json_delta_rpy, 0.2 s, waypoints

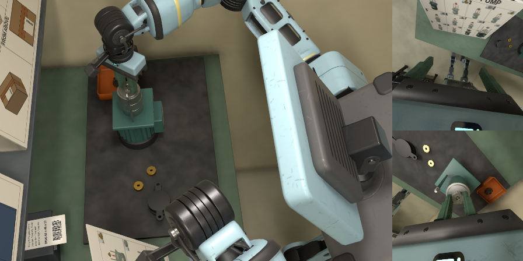R 510 -460 235, 0 0 -100, 71 -70 0, 25. L 442 121 460, 0 0 -100, 0 -100 0, 110. Base. Camera 488 421 1337, -9 -54 -84, -98 22 -4

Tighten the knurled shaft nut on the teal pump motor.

{"right": {"position": {"x": 0.3, "y": 0.0, "z": 0.1}, "rotation": {"roll": -0.2, "pitch": 0.4, "yaw": -11.3}, "grip": 0.36}, "left": {"position": {"x": 0.2, "y": -0.1, "z": -0.2}}, "base": {"forward": -0.2, "left": 0.2, "turn_left": 0.0}}
